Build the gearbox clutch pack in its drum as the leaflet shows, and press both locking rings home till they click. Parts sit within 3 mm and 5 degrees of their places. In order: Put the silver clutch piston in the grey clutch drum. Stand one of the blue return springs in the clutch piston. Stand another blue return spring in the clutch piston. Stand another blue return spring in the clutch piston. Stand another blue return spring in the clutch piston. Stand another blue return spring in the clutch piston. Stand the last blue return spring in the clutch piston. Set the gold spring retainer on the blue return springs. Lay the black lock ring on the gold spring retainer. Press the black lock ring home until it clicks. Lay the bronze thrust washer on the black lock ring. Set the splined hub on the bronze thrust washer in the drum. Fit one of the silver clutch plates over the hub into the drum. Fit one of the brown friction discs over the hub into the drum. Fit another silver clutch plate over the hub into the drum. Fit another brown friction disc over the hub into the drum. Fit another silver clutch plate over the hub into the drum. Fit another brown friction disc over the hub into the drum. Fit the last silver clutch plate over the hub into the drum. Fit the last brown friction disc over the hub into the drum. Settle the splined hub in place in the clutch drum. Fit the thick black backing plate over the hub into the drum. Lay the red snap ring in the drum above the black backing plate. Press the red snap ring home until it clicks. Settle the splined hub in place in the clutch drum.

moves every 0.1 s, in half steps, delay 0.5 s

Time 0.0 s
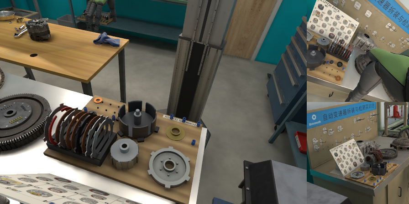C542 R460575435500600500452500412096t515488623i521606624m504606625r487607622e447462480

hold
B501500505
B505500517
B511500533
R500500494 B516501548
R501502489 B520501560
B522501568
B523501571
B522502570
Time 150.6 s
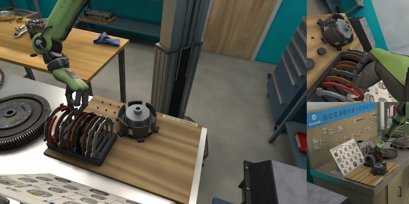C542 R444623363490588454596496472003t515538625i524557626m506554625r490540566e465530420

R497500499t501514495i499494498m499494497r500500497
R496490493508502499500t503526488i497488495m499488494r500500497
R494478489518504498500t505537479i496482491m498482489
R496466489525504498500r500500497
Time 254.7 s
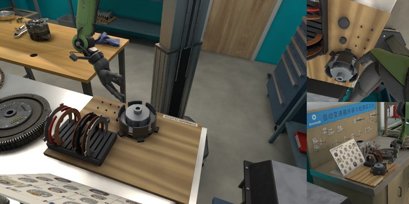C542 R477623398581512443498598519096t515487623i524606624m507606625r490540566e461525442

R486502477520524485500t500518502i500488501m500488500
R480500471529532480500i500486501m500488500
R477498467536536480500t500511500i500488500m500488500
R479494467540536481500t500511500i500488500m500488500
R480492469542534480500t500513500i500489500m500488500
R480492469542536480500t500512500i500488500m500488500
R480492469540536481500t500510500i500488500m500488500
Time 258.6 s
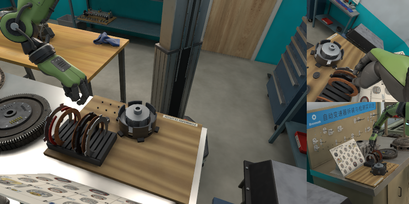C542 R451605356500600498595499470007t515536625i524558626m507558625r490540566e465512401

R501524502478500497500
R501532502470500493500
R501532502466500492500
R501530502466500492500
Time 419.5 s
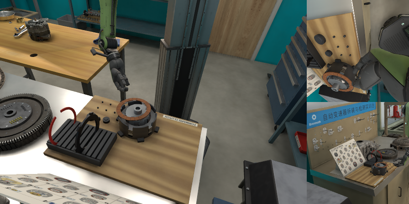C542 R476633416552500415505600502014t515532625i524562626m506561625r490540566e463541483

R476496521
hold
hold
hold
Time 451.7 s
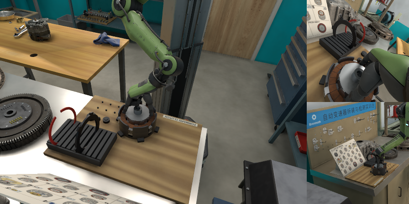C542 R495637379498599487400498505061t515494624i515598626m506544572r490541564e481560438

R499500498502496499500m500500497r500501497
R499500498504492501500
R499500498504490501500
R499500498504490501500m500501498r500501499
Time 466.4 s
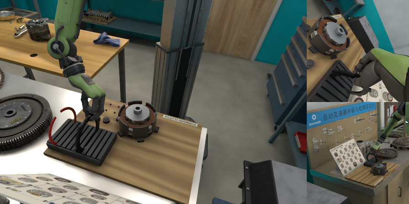C542 R458623358488592462595500470004t515536625i524556626m507555626r490540566e459521420

Rt501512496i499495498m500494497r500500497
Rr500500497
hold
Rr500500497
hold
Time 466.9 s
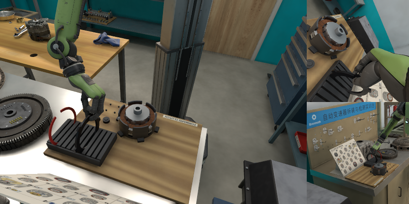C542 R458623358488592462595500470002t515537624i524554626m506554626r490540564e459521420

R499498498t501515494i498493497m499492496r500501497
R498486496508500499500t503529487i496486494m498485492r500501499
R497472493514500497500t506542474i495478489m497478486r500502499
R498462490519500494500t507544472i495478488m497477485
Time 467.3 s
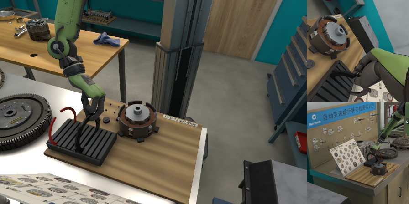C542 R458623358488592462595500470001t515538624i524554625m507554626r490540560e459521420

R498458490521500493500i496478488r500501499
R497450488523500493500r500501499
R499448487523498493500m498477485
R505456487511486495500
R514468486497474499500
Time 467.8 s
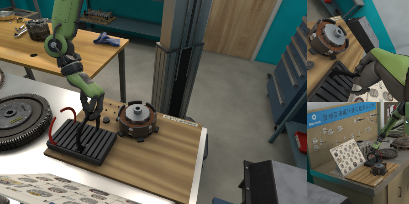C542 R458621358489594466595500470000t515539624i522553625m509553625r490541558e458517417

R523482486481464501500
R530492488471456503500
R536498492467454503500
R537502491465454504500
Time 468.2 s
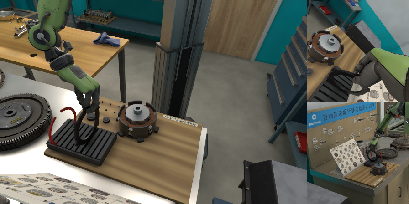C542 R457611356495598483596500471000t515539624i523553625m506553626r490543557e459509408

R540506492464456506500
R541510494464456508500
R539512501463456511500
R535514507464456513500
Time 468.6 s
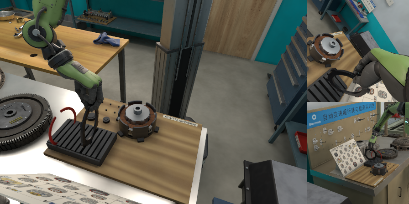C542 R462607352500596472600498496000t515539624i523553625m506553626r490543557e460506405

R531518513463458515500t506543473m498476484r500500499
R527520517463458515500
R521522524464458517500
R518522529465460519500
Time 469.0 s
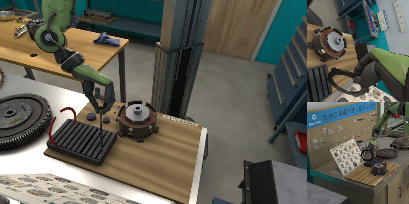C542 R471608350509586450596506528000t515539624i523553625m506554626r490543557e460507405

R517524532463460522500
R518524534464460523500
R517522536464462523500
R515522537463464522500
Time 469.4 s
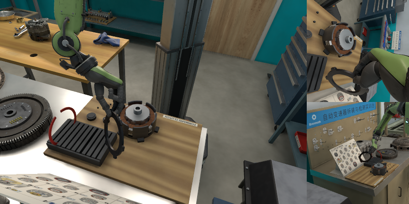C542 R478612352521570432579529554000t515539624i523553625m506553626r490543556e459508407

R513520538463464520500
R512518539463464520500
R511516539463464522500
R513516538465464521500
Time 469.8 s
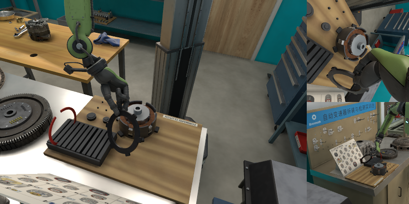C542 R482616357531557424558552563000t515539624i523553625m506553626r490543556e458509411

R506512536464464513500
R496508538460464503500i495479490
R486504545457466496500
R479502554454468493500
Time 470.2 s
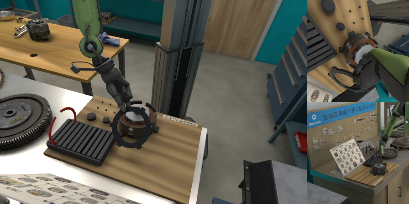C542 R485620366546540421528578556000t515539624i523553625m506553626r490543556e456514422

R474506567453474496500
R473512576452480500500
R478516572460488503500
R483518559470494506500
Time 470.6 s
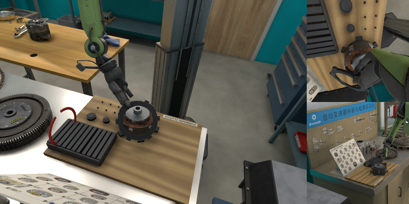C542 R487622373561526425510591540000t515539624i523553625m506553625r490543556e456519430

R491512532484498504500t505544472i495480489m498477486
R497504510
hold
hold
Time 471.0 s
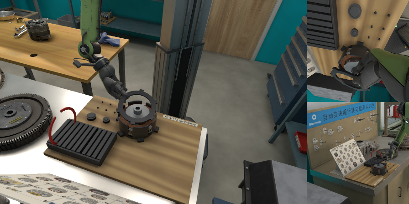C542 R482623387575502434507599510000t515538624i524553625m506553625r490543556e460530445

R497510499496506495500
R496522500493514492500
R502532504489518489500
R507536506491518489500
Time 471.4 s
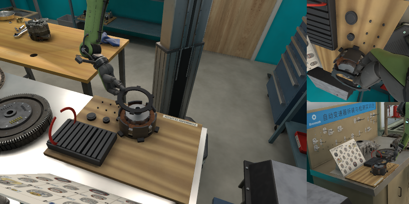C542 R480625395577495437504600497000t515538624i523553625m506553625r490543556e464536451

R510534504495516493500
R510530503497512499500
R506526504501508502500
R504522505503506503500
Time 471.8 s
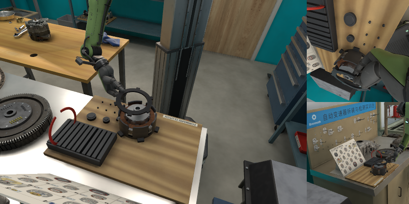C542 R479627395574492433506600495000t515538624i523553625m506553625r490543556e467540452

R503514503502504504500
hold
R500500500500500500500
hold
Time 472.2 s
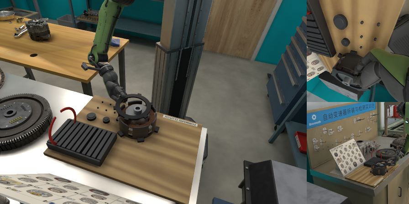C542 R480634396565486425509599490000t515538624i523553625m506553625r490543556e475551452

R500500500t503535482i497484493m498483490
Rt500513496i499495498m499494497
Rt500499500i499501500m500501500
Rt500499500i496503500m500502500
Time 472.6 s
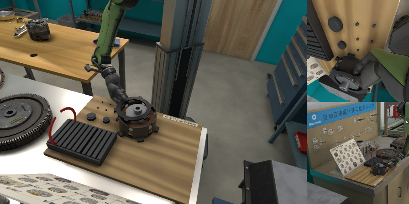C542 R480638396563489423507599491000t515538624i523553625m506553625r490543556e477552453

Rt500498500i499503500m500503500
Rt500497500i499504500m500504500
Rt500494500i500508500m499509500r500498504
Rt500495500i499508500m500508499r500499505
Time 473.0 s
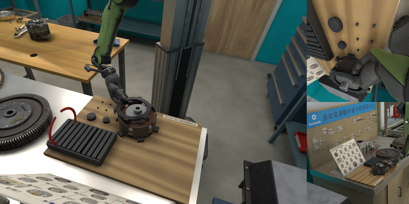C542 R480638396563489423507599491001t515537625i526553625m506553625r490543556e477552453

Rt500497500i500504500m500505499r500499505
Rm500501500r500499506
R499500503m500499500r500499505
R491502510500502500500i500499500r500499504
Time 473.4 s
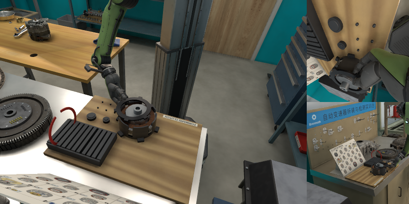C542 R480638396563489423507599491009t515534625i524558625m506558626r490543556e477552453

R482504520m500499500
R475496528
R470484532500498500500
R472468527500490500500
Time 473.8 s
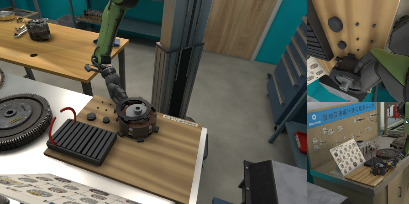C542 R480638396563489423507599491018t515530625i523564625m506564625r490541563e477553453

R480460519500486500500
R491470510500488500500
Rt500501500
hold
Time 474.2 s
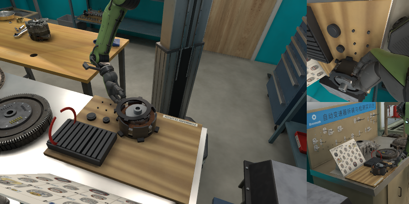C542 R476637401562489423507599491018t515530625i523563625m506563625r490540566e478553453

hold
R500500500t500499500i500502501m500499500
Rt500490502i500513503m499493496
Rt499475502i497528502m499482477
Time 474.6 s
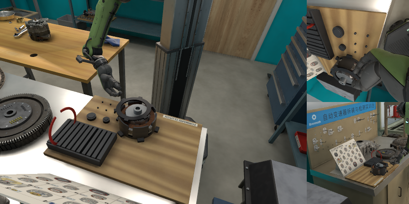C542 R473631404568489428507599492018t515530625i523563625m506563625r490540566e473548454

Rt500464499i496535498m500482461
Rt501467497i493529496m501489461
Rt501479496i494516496m501498473
hold
